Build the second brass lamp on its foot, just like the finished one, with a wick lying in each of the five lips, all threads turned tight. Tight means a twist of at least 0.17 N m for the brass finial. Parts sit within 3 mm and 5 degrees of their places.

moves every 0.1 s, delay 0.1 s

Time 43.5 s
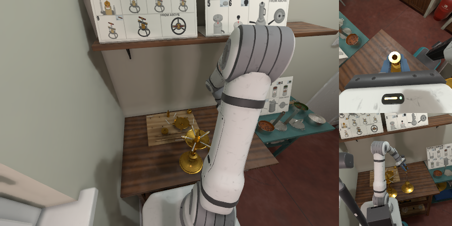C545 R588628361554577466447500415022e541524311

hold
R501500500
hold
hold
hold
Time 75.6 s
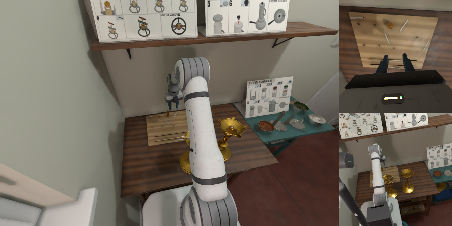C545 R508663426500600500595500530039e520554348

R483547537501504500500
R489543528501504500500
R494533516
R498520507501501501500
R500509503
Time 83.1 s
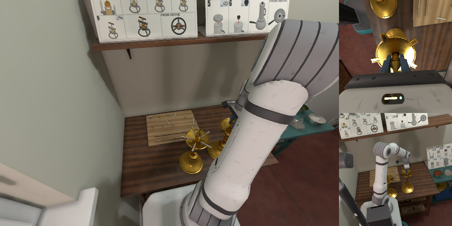C545 R587636362500600500495500600024e550520298

R501500499500548500500
R501500499499548500500
R501500499499547500500
R501500499499547500500
R501500499499548500500
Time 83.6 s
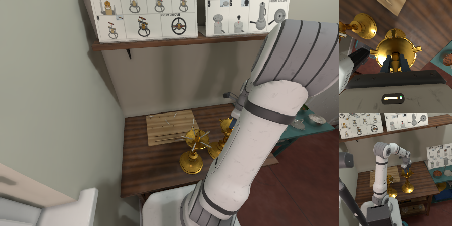C545 R587636362500600501573500568024e550520298

R501500499499548500500
R500501499500547500500
R500501499500547500500
R500501499500547500500
R500500499500548500500
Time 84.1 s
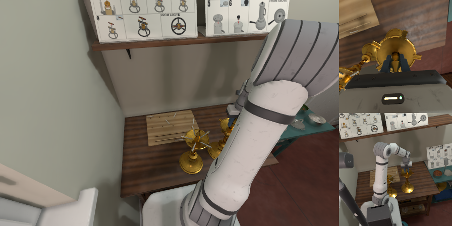C545 R587636362500600501599500488024e550520298

R500500499500548500500
R500500500500547500500
R500500500499547500500
R500500500499547500500
R500500500500547499500
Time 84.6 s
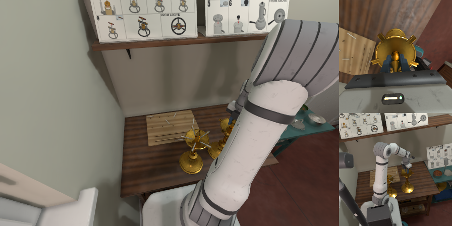C545 R587636362501600501562500422024e550520298

R500500500500547499500
R500500501500547500500
R500500501500547500500
R500500501499547500500
R501500501499547500500
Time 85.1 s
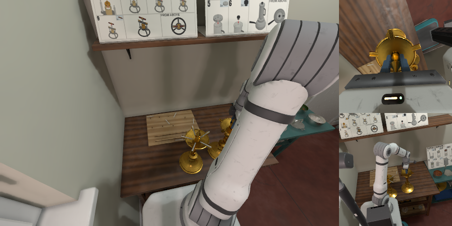C545 R587636362501600500472501404024e550520299

R501500501499547500500
R501500502500548499500
R501500502500548499500
R501501501500547499500
R502501501500547499500
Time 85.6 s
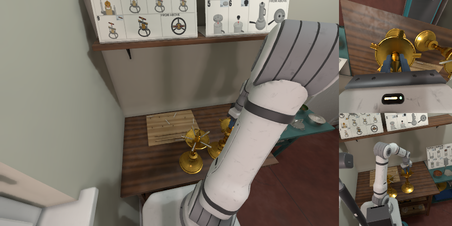C545 R587636362500600500408500460024e550520299

R502501501500546499500
R502499502499531499500
R502498501499513500500
hold
R502497501
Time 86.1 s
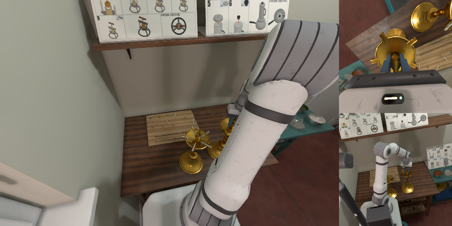C545 R587636362500600500402500521024e550520299

hold
hold
R500499500500500500500
hold
hold
hold
R500499500500500500500
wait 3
R500500500500500500510
hold
hold
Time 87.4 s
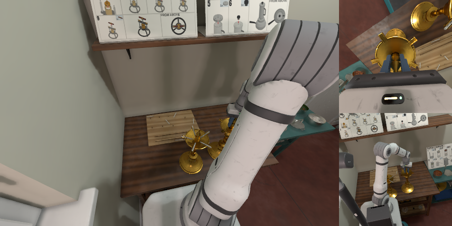C545 R587636362500600500402500522024e550520298

hold
R500500500500497500500
R501499500500479500500
R502498501500459500500
R502498501500448500500
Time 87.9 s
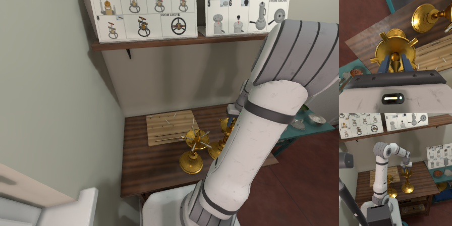C545 R587636362500600500400500510034e550520299

R501499500500446501500
R500500500500446501500
R500500500500446501500
R499500500500446500500
R500500500500446500500
